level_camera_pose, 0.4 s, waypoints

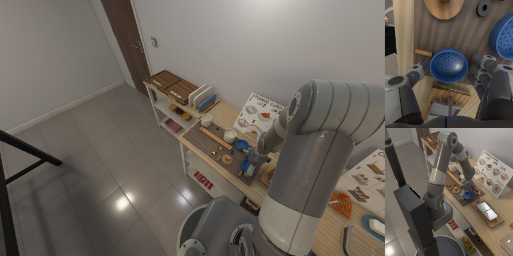R 360 787 313, 0 100 -1, 48 0 88, 103, tips 0 -64 176, 30 63 178, 0 62 178, -30 62 178. Base. Camera 835, 0 79 61, 100 0 0
R590697328500600499548500588103t500500500i500500500m500500500r500500500 B500500500

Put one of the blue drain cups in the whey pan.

R590697328500600500548500588097t500505500i500496500m500496500r500496500
